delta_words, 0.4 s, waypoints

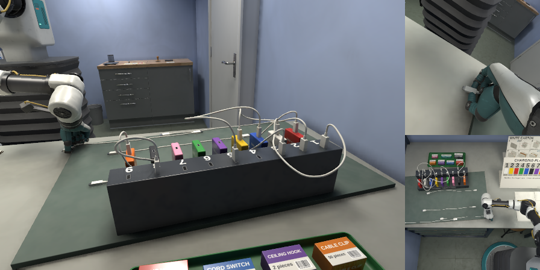R -453 351 713, -20 98 -7, -24 2 97, 0, tips 17 35 106, 19 56 108, 7 43 67, -9 40 59, -21 39 53. Base. Camera 347, -1 39 92, 100 2 0

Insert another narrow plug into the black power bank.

R up 4 close 1t501506497i501492496m500500497r499501498l500501498 B500500500
